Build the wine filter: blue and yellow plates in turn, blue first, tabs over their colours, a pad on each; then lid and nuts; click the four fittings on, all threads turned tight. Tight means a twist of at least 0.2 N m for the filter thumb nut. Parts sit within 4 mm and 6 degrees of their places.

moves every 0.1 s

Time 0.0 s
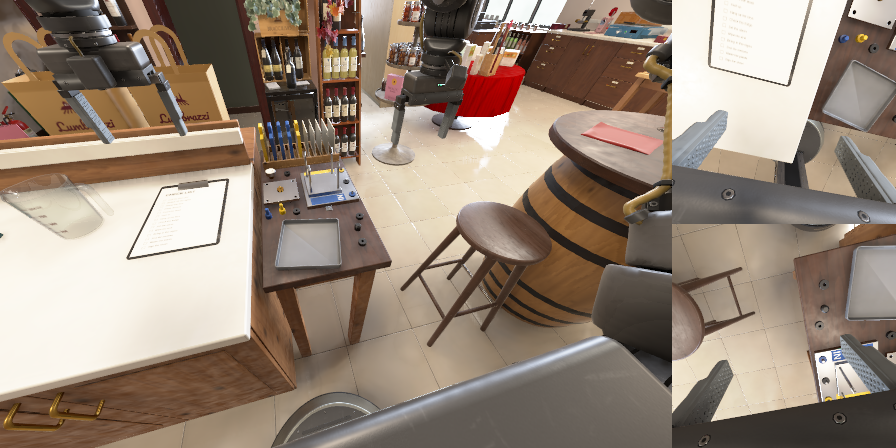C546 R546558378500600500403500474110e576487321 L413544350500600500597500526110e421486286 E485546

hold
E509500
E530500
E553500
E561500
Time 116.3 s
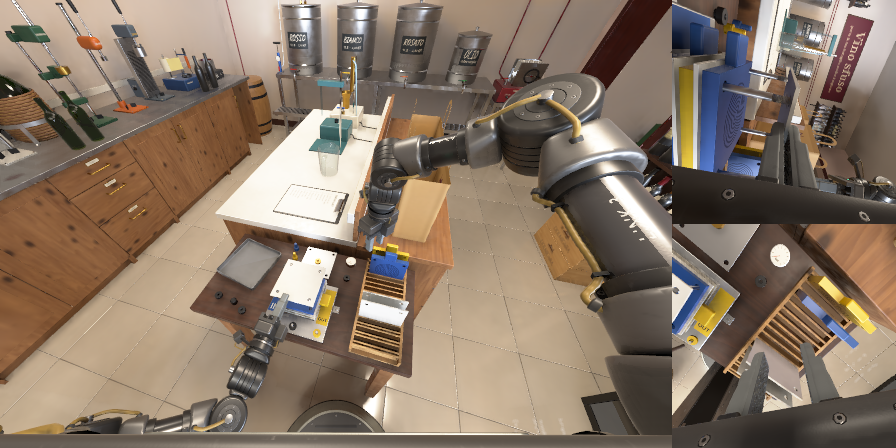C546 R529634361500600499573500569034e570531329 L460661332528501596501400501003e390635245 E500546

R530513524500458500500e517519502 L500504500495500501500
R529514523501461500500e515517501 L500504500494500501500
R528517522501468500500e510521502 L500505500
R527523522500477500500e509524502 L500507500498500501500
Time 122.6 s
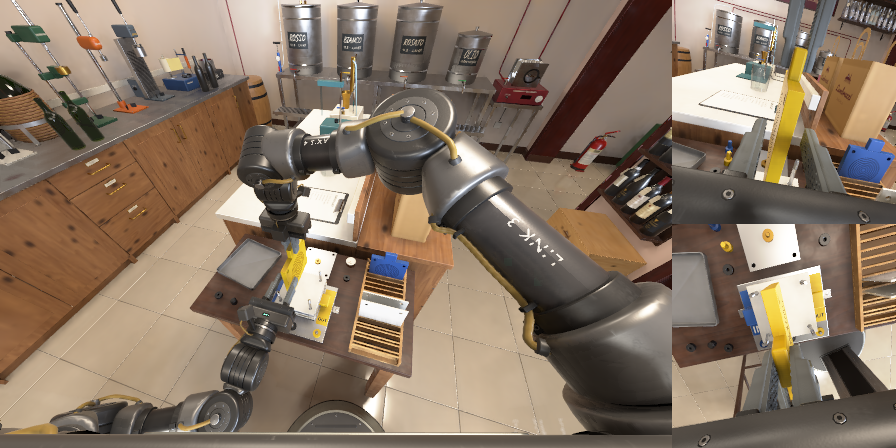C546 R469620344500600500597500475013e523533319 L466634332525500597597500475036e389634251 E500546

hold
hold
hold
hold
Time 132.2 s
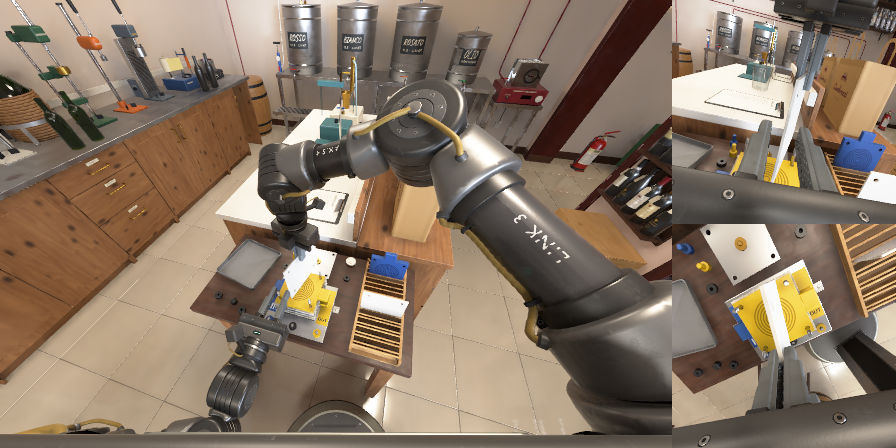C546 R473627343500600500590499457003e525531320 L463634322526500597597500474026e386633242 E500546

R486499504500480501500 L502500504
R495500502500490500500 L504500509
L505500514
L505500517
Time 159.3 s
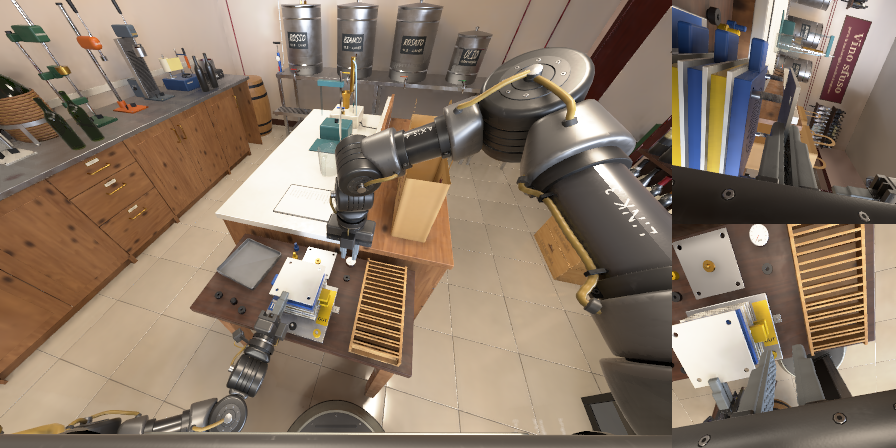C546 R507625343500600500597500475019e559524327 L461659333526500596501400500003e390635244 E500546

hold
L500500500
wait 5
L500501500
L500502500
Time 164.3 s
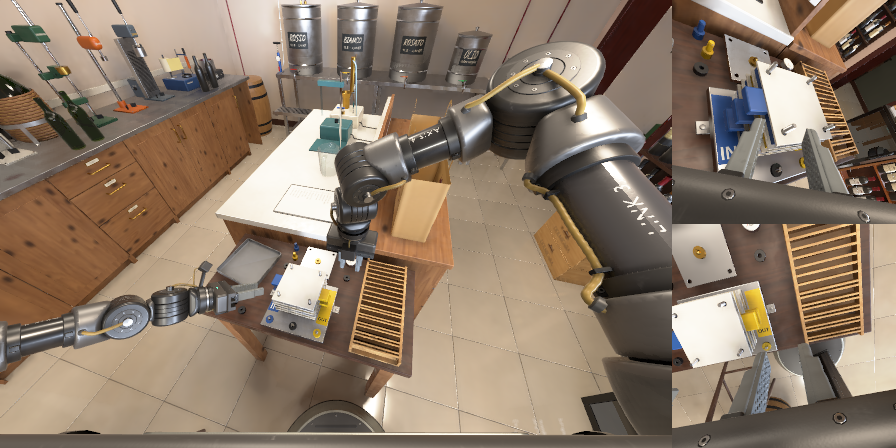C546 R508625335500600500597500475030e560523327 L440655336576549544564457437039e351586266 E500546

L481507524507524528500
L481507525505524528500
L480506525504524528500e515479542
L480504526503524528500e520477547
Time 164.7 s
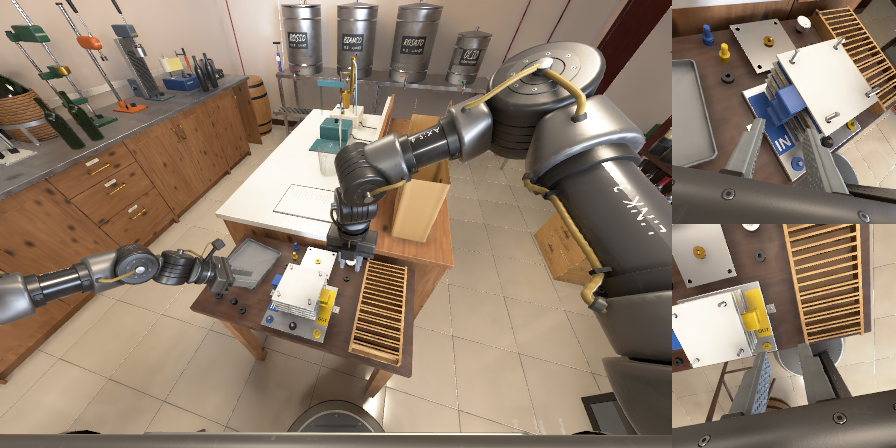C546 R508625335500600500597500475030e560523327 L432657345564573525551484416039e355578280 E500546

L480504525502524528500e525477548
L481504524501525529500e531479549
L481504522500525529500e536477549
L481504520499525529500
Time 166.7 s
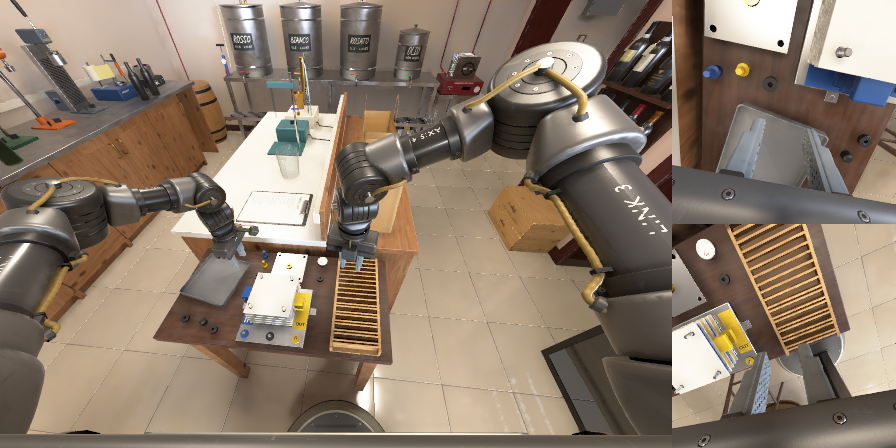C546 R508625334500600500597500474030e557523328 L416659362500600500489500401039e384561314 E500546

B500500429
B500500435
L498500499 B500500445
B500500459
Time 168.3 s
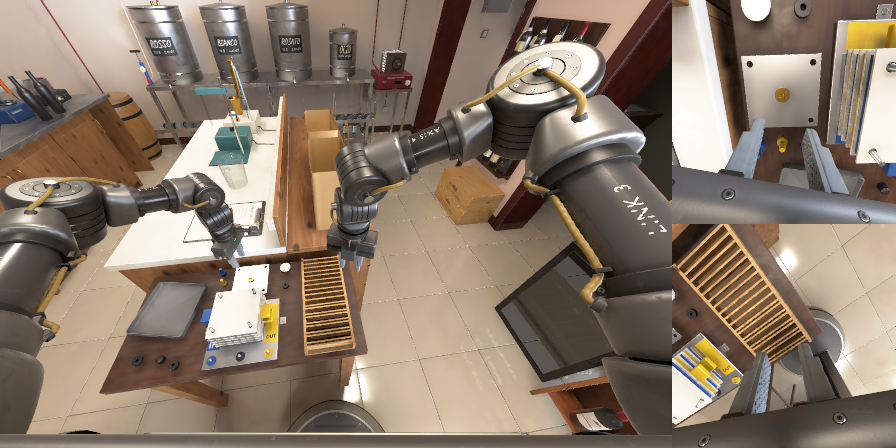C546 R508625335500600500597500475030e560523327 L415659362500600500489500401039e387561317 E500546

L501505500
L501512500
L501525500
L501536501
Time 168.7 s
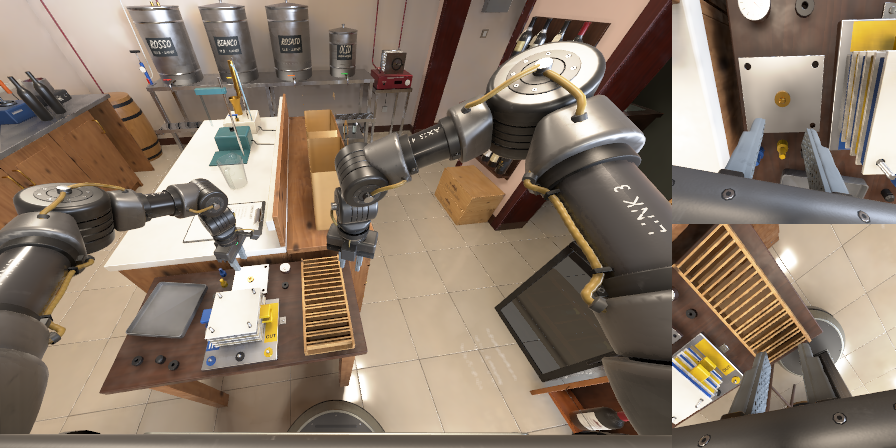C546 R508625335500600500597500475030e560523327 L415665362500600500489500401039e388564317 E500546

L501543501
L502541501
L501531500
L501520500
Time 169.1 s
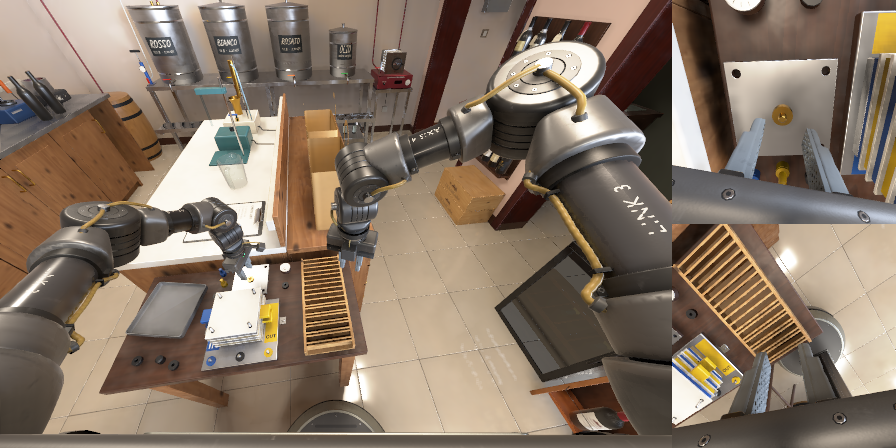C546 R508625335500600500597500475030e560523327 L416680363500600499489499401039e393575318 E500546

L500509500
hold
hold
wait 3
L500499501
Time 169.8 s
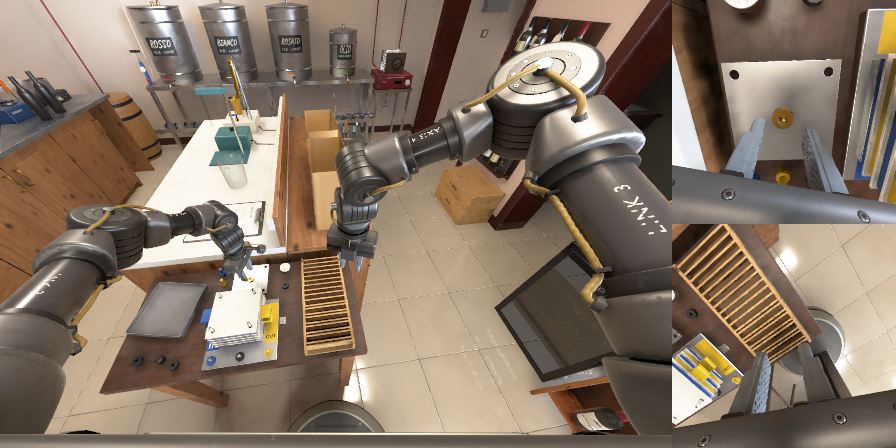C546 R508625335500600500597500475030e560523327 L416681363500600500489500401039e394576318 E500546

hold
hold
hold
L501504500
L501509500
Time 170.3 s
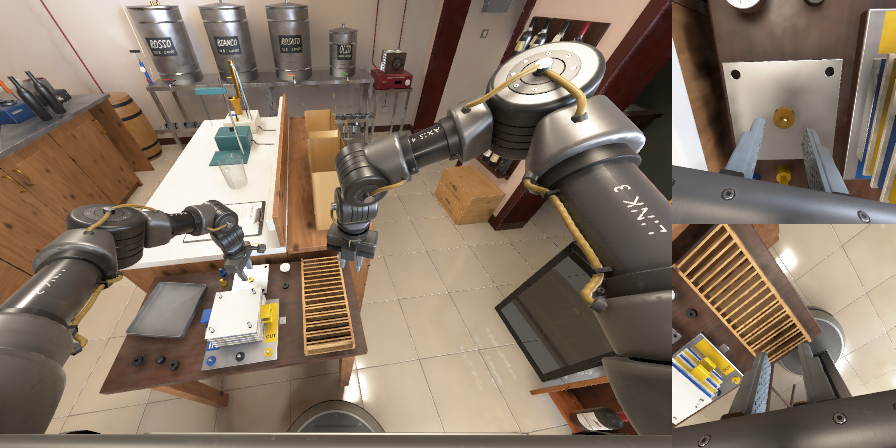C546 R508625335500600500597500475030e560523327 L416682363500600500489500401039e394577318 E500546

L500515500
L500518500
L500518499
L500515500
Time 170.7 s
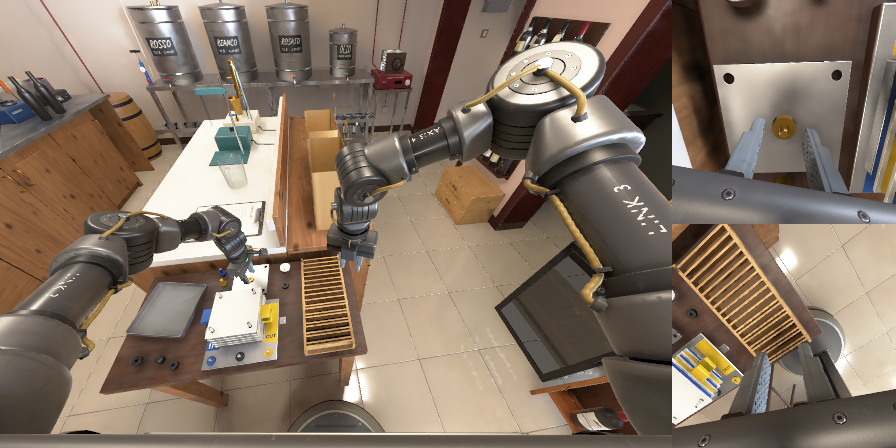C546 R508625335500600500597500475030e560523327 L416688363500600500489500401039e398581318 E500546

L500510500
L500506500
L500503500
hold
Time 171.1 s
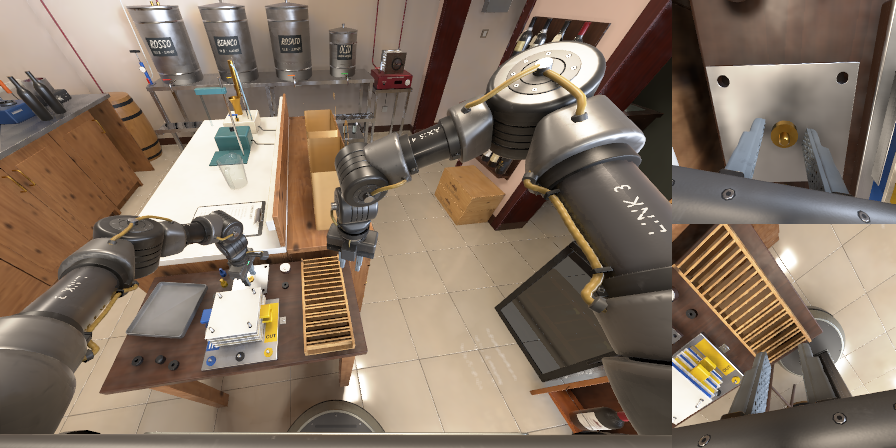C546 R508625335500600500597500475030e560523327 L416691363500600500489500401039e399583318 E500546

hold
hold
L500500499500500500461
hold
hold
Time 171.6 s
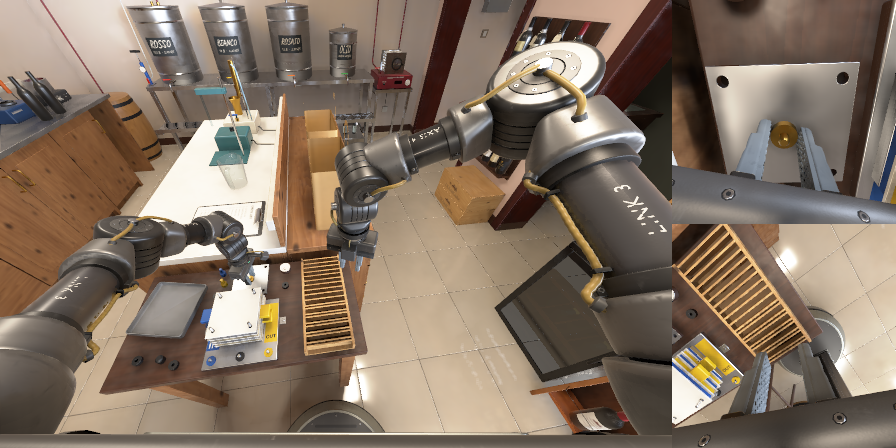C546 R508625335500600500597500475030e560523327 L416691363500600500489500401026e399583318 E500546

hold
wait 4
L500488500
L500474499
L501455498e477466500
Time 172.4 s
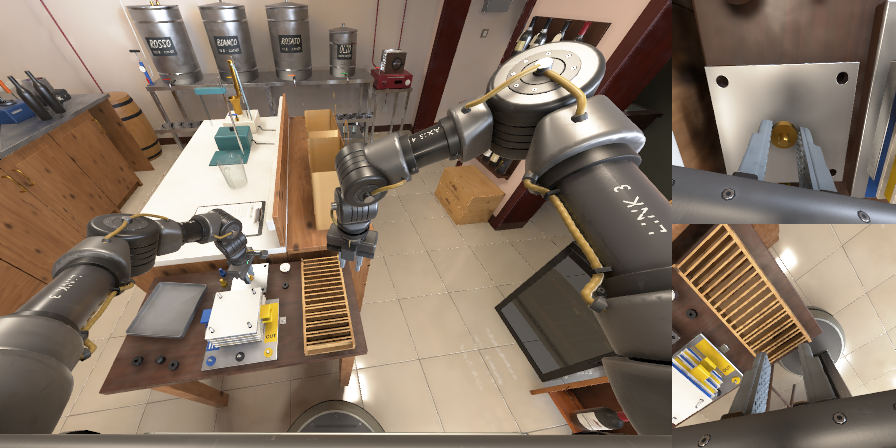C546 R508625334500600500597500475030e560523326 L416687362500600500489500401025e397581317 E500546

L502442494e474459500
L501435492e472456496
L501435490e474460493
L502444484500500500500e476465491
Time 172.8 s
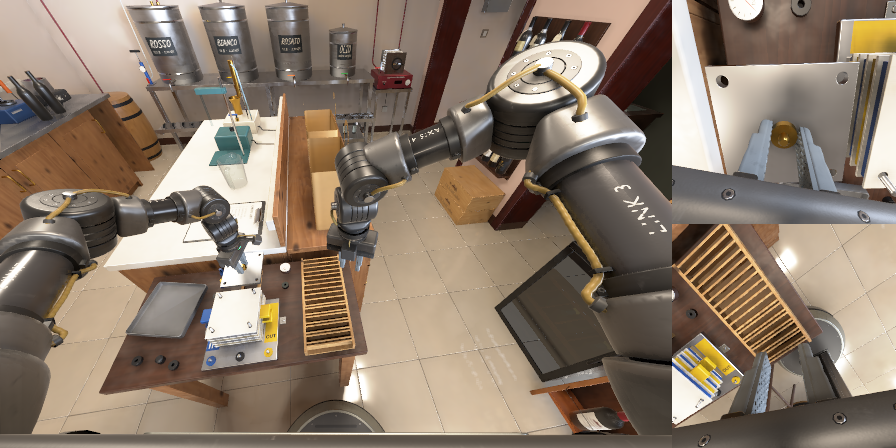C546 R508625335500600500597500475030e560523327 L416665360500600500489500401025e386565316 E500546

L504453476e477473490
L505470461e475483486
L507483450e475492483
L508494443e478498483
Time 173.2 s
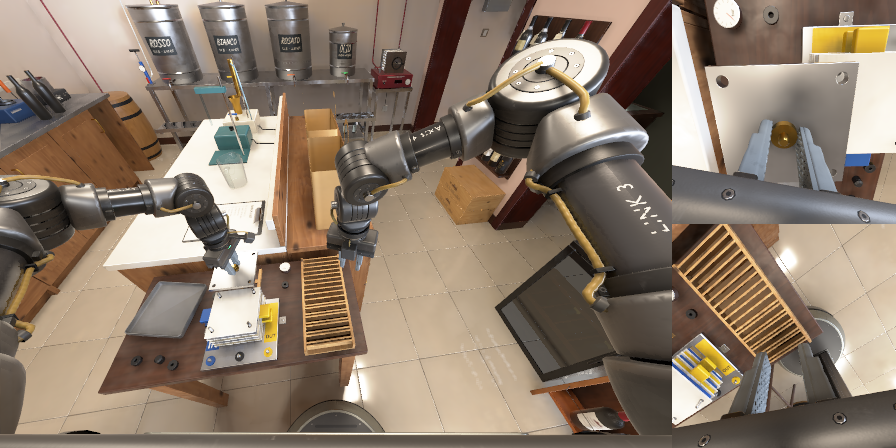C546 R508624334500600500597500475030e560522326 L418651346499600500489500401025e377557311 E500546

L508499447e482503485
L505506464e490507491
L502510484e496508496
L501509499e502505501
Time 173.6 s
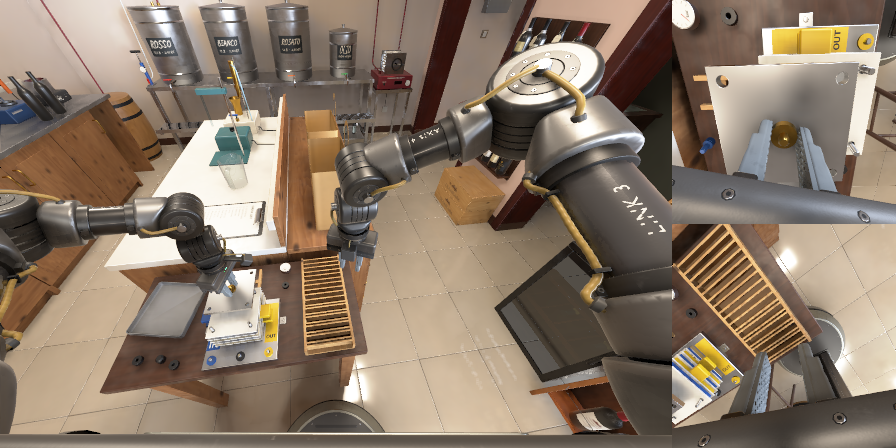C546 R508625335500600500597500475030e560523327 L420654332500600501489501401025e372560307 E500546

L501508500e502505501
Le500501500
hold
hold
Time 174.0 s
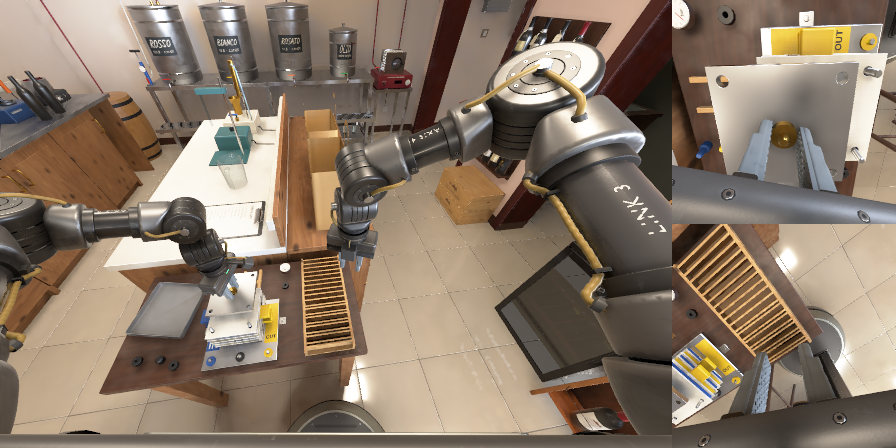C546 R508625335500600500597500475030e560523327 L421656332500600500489500401025e372561307 E500546

L500498500
hold
L501498499
L501498496
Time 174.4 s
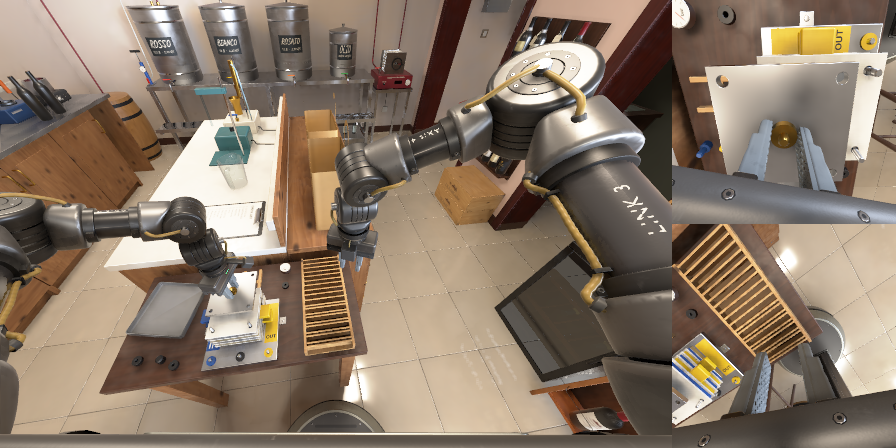C546 R508625335500600500597500475030e560523327 L421656332500600500489500401025e372561307 E500546

L502498491
L502498486
L503498482
L503499481
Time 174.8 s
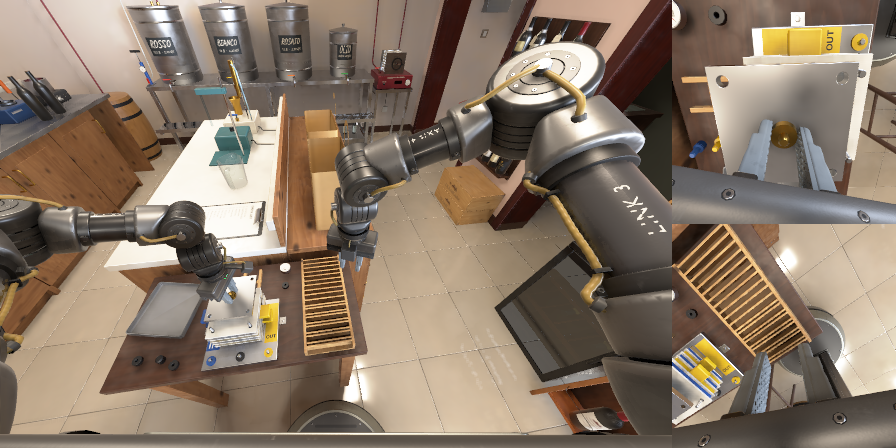C546 R508625335500600500597500475030e560523327 L421656328500600500489500401025e371561306 E500546

L502500483
L502501487
L501502492
L501504496
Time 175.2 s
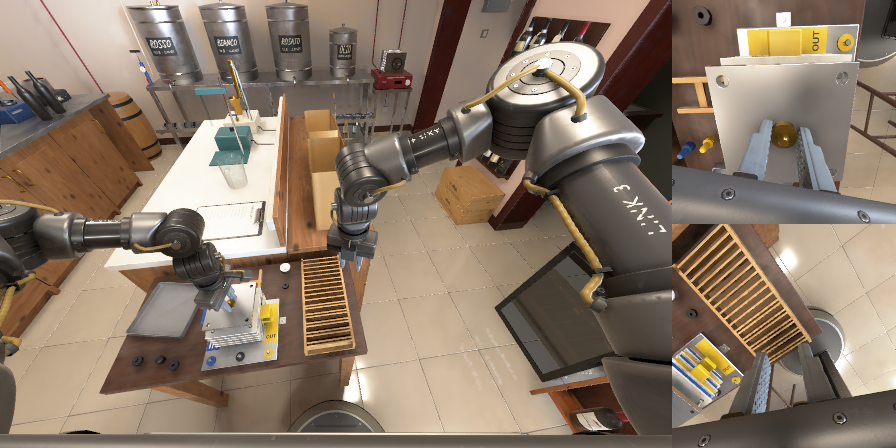C546 R508625335500600500597500475030e560523327 L422657322500600500489500401025e370562305 E500546

L500504498
L501504500
L501503500
L501502500
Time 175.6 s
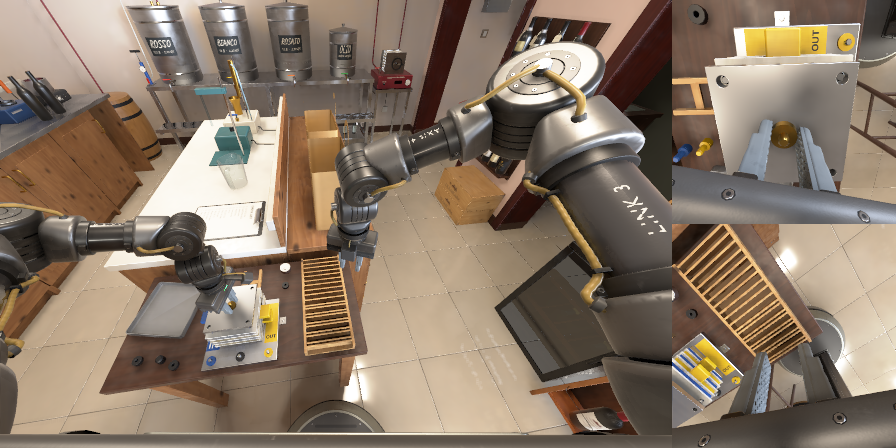C546 R508625335500600500597500475030e560523327 L422659322500600500489500401025e371564305 E500546

hold
L500499499
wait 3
L500500500
L500502500
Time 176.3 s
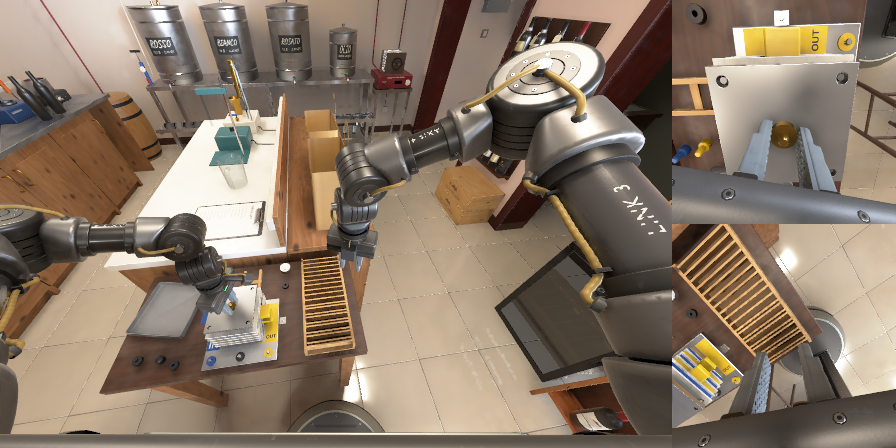C546 R508625335500600500597500475030e560523327 L422660322500600500489500401025e371564305 E500546

L500505500
L500506499
L500507499
L501506500
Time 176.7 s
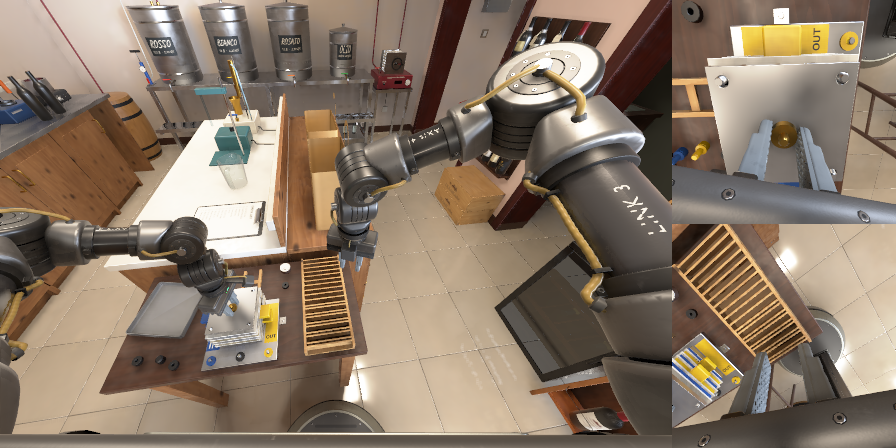C546 R508625335500600500597500475030e560523327 L422663322500600500489500401025e371566304 E500546

L501504500
L501501500
hold
L500500499
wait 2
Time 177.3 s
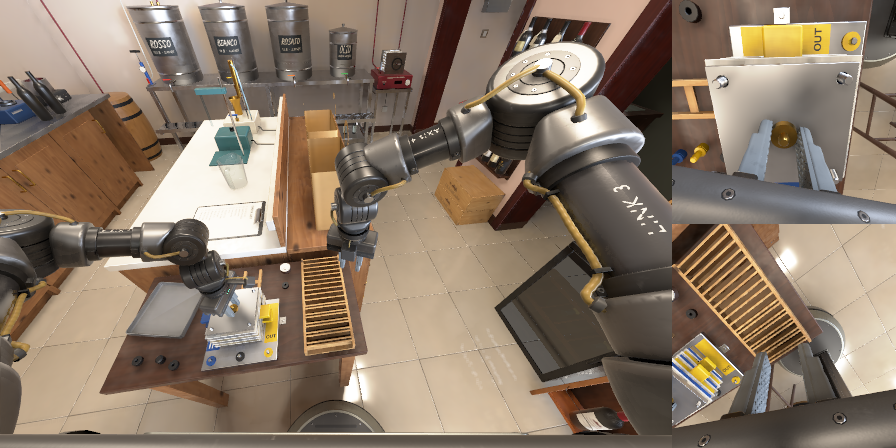C546 R508625335500600500597500475030e560523327 L422664322500600500489500401025e371567305 E500546

L500501500500500500513
L500499500
L501490501500499500500
L504482505500494500500e502486505
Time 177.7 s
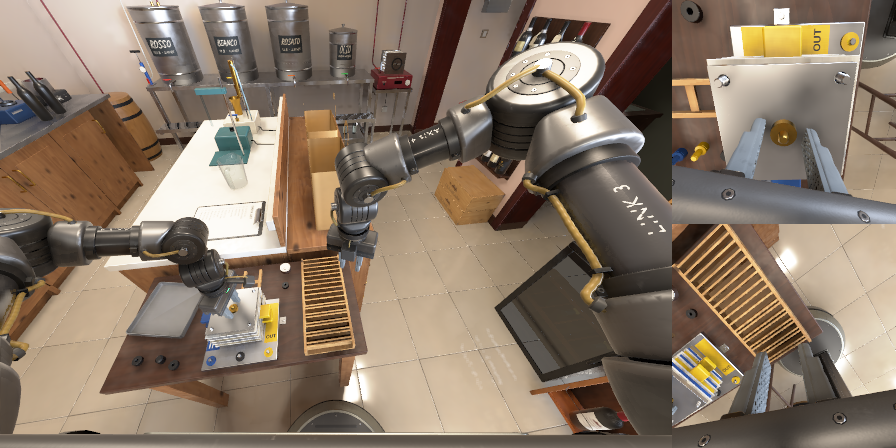C546 R508625335500600500597500475030e560523327 L422662322500600500490500401038e371567305 E500546

L515483519500479500500
L527492534500463500500
L535501543500452500500
L535508544500449500500
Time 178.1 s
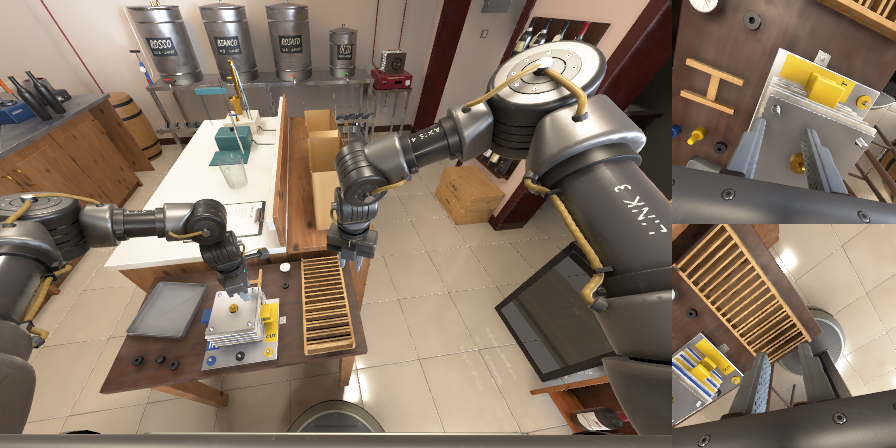C546 R508625335500600500597500475030e560523327 L432659335500600500539500408038e380565312 E500546

L531521539500448500500
L527532534500448500500e539526516
L524542530500448500500e539532511
L522544529501449500500e539534507
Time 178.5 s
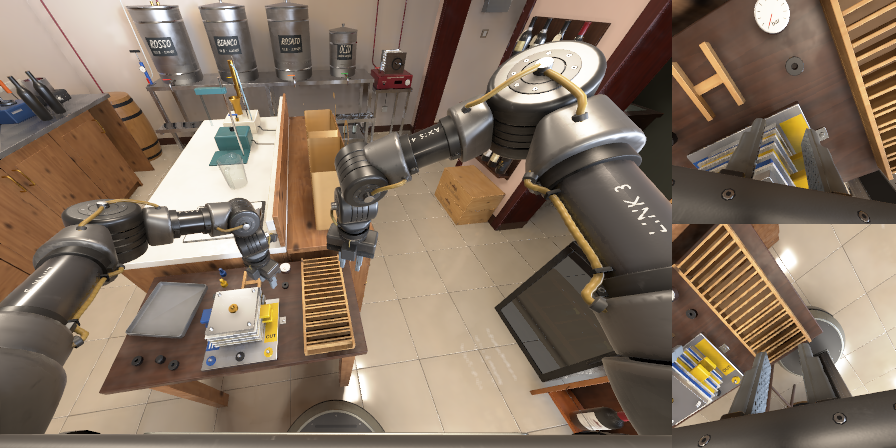C546 R508625335500600500597500475030e560523327 L443672349500600499589499455038e396574319 E500546

L521545527501451500500e540536504
L519541524501455500500
L515532518501466500500
L509520511501478500500
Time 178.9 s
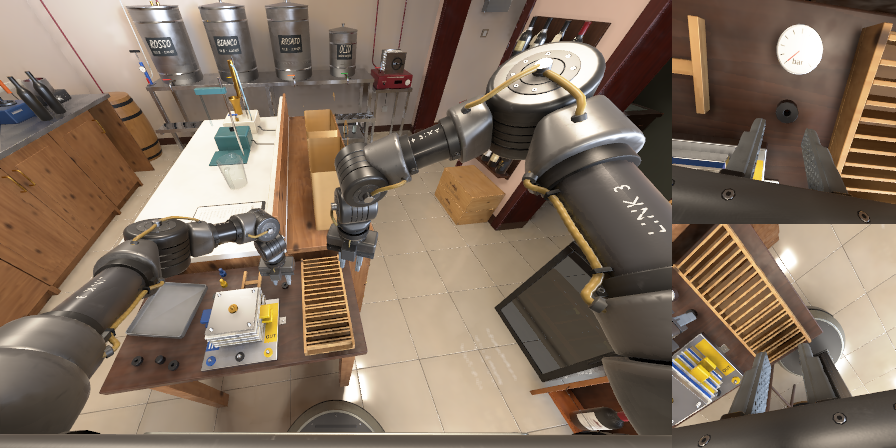C546 R508625334500600500597500475030e560523327 L449686357500600499600500508038e410587320 E500546

L503510506501489500500
hold
hold
hold
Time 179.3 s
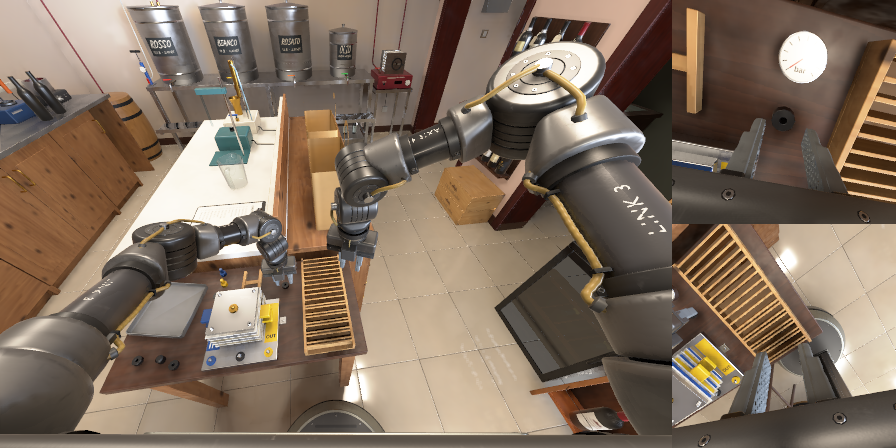C546 R508625335500600500597500475030e560523327 L450688358500600500599500514038e413589320 E500546

hold
L500506501
L499512502
L499517501
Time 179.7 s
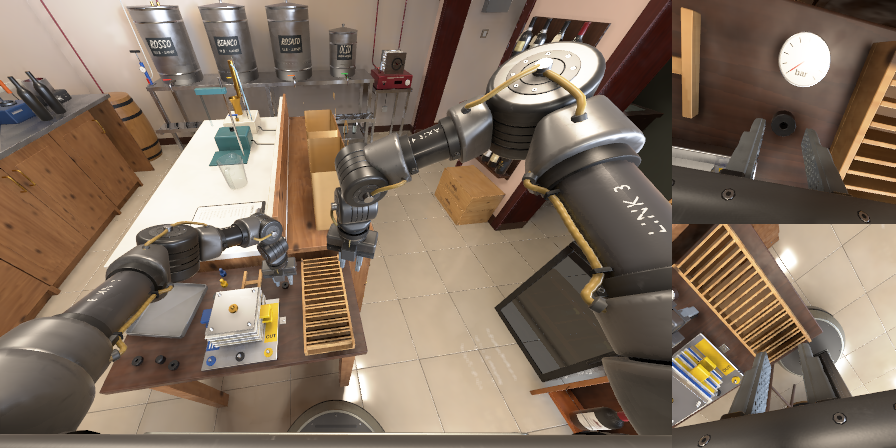C546 R508625335500600500597500475030e560523327 L450691359500600500599500514038e414590320 E500546

L500518502
L500515500
L500511500
hold
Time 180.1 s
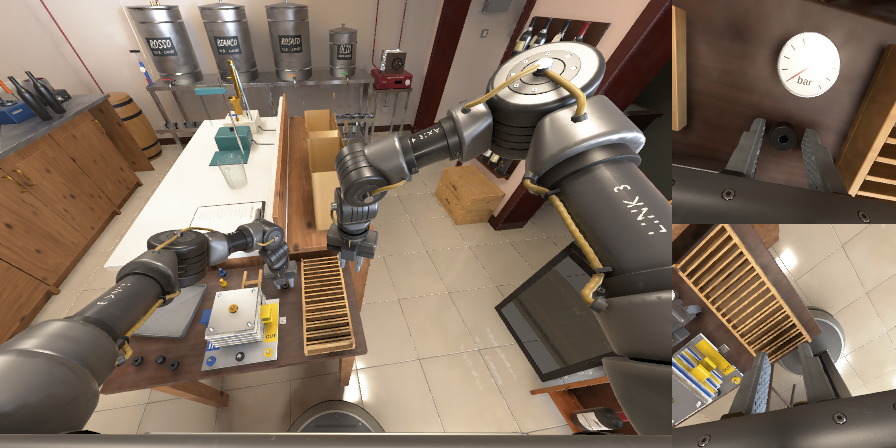C546 R508625335500600500597500475030e560523327 L450696359500600500599500514038e418594319 E500546

hold
hold
L500500500500500500462
hold
hold
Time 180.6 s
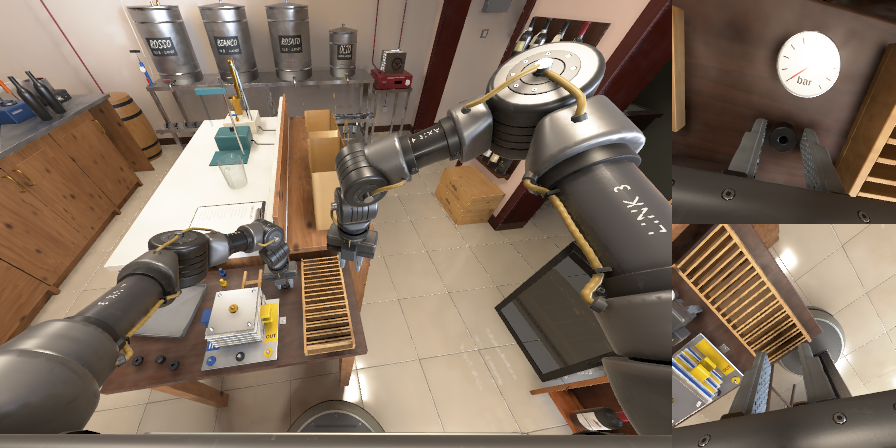C546 R508625335500600500597500475030e560523327 L450697359500600500599500514028e418594319 E500546

hold
hold
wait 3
L499488499
L498474498
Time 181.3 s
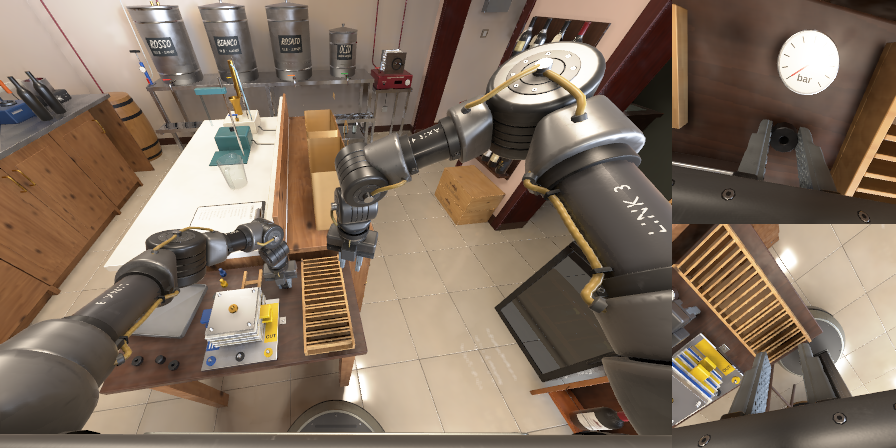C546 R508625335500600500597500475030e560523327 L449694359500600500599500514025e417593319 E500546

L493457493500503500500e469474505
L487448485500507500500e460468503
L483442480500509500500e457465500
L483441479499510500500e461459499
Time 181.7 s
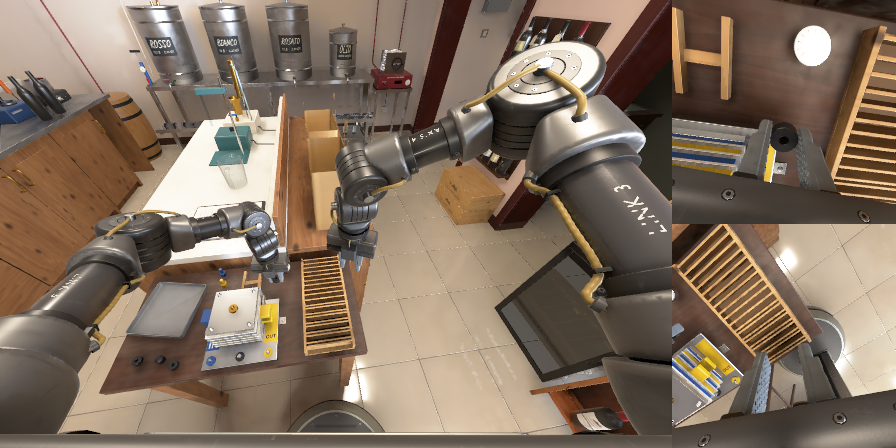C546 R508625335500600500597500475030e560523327 L445674353500600501600500505025e402582320 E500546

L483442480499510500500e467453500
L482445479499510501500e470447499
L478458474499509501500e471452495
L475476469499508500500e470467489
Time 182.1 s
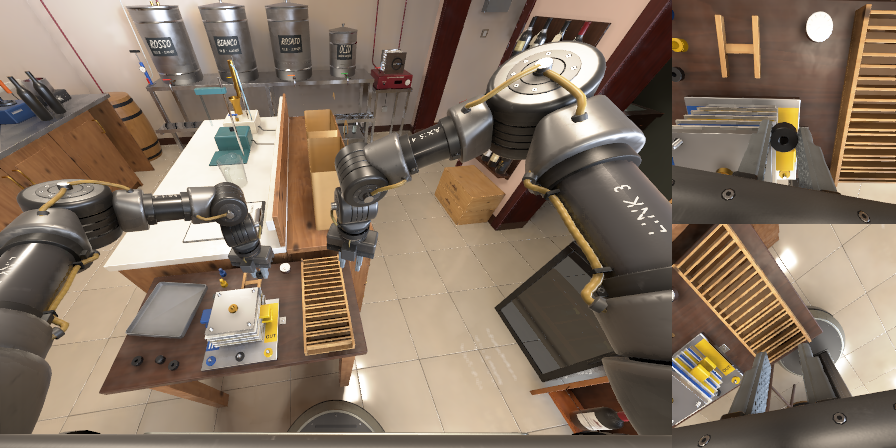C546 R508625335500600500597500475030e560523327 L437655344500600501600501492025e390563319 E500546

L480496476499506500500e478489489
L489507488
L497511497
L501509500
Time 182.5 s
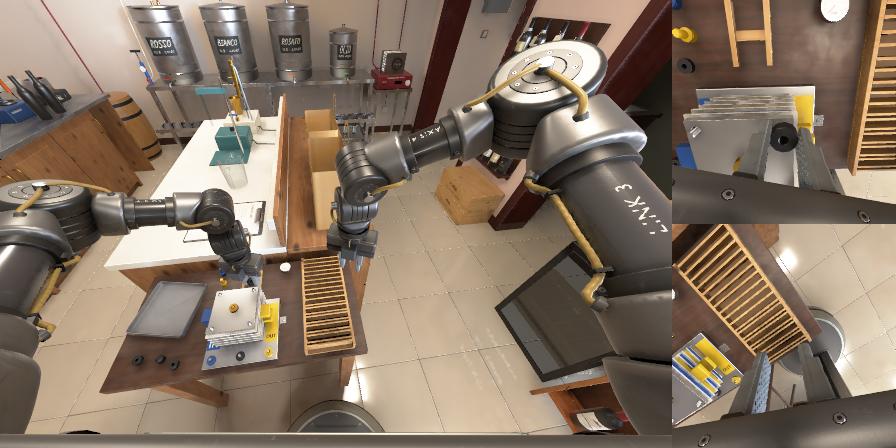C546 R508625335500600500597500475030e561523327 L433657340500600500599500488025e385561316 E500546

hold
hold
hold
hold
